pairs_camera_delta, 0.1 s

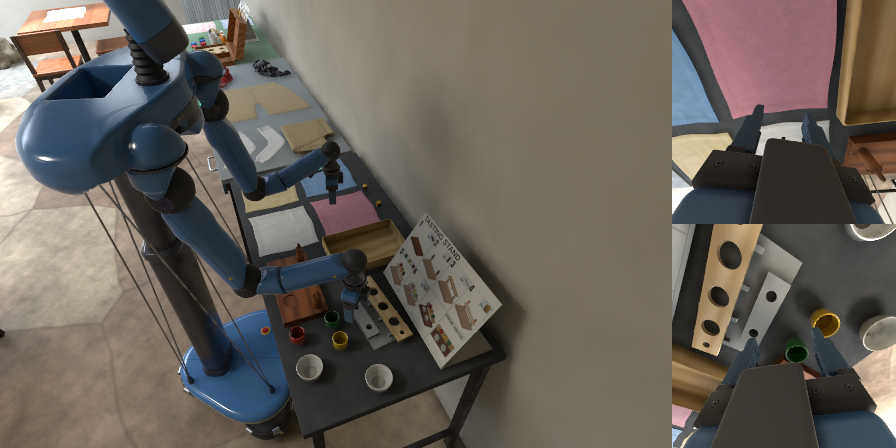R 59 271 1287, 3 73 68, -40 63 -66, 75. L -14 -115 1682, 3 73 68, 1 68 -73, 56. Base. Camera 2015, -3 -73 -68

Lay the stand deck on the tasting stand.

R: position x=+21 y=-5 z=+14 rotation rx=+0.2 ry=+5.6 rz=+5.3 grip=+1 | L: position x=+0 y=+0 z=+0 rotation rx=-0.1 ry=+0.0 rz=+0.0 | base forward=+0 left=+0 turn_left=+0.0
